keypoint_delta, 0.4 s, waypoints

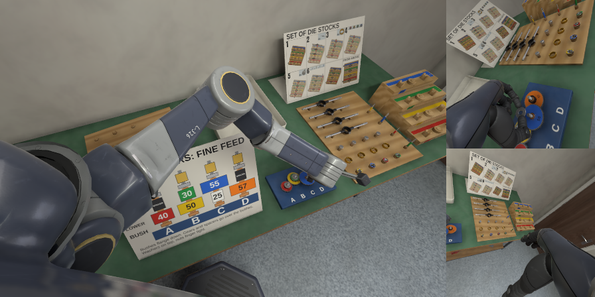R 525 288 134, 0 100 0, 40 0 92, 96, tips 15 -12 123, 21 106 124, 4 106 125, -13 107 122, -28 104 102. L 293 657 349, 0 100 0, -34 0 -94, 8, tips 17 -31 106, 18 -62 109, 7 -45 63, -10 -43 56, -22 -42 51. Base. Head 24 56. Camera 738, 0 83 56, 100 0 0

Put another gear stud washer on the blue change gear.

R500500500500500500500500500 L501503500503500508498500493t500498498i500505497m500500500r500501501l500500500 B500500500
